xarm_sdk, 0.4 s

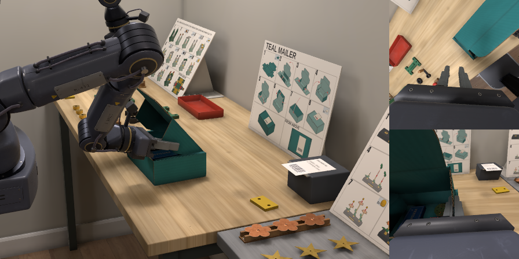R 525 -103 102, 96 0 -28, 0 -100 0, 2. L 509 164 257, 27 -2 -96, -76 -62 -20, 22. Base. Camera -15 -1427 640, 39 86 -33, 91 -41 0
right.set_servo_cartesian([525.3, -103.3, 101.7, 179.6, -73.8, 0.4])
right.set_gripper_position(16)
left.set_servo_cartesian([509.1, 164.3, 257.4, -168.0, -10.3, -53.0])
left.set_gripper_position(171)
base.move(0.0, 0.0, 0.0)

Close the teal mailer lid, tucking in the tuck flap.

right.set_servo_cartesian([525.7, -103.8, 101.5, 180.3, -74.1, -0.3])
right.set_gripper_position(0)
left.set_servo_cartesian([562.0, 82.4, 263.1, -176.4, -0.8, -83.8])
base.move(-0.1, -0.2, 0.0)
